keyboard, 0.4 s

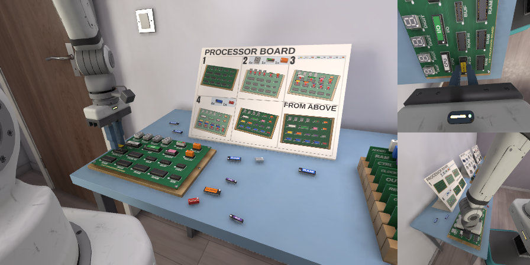R -247 278 530, 1 100 0, -43 0 -90, 14. Base. Camera 324, -3 44 90, 100 6 0

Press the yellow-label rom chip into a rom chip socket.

> f2 x9
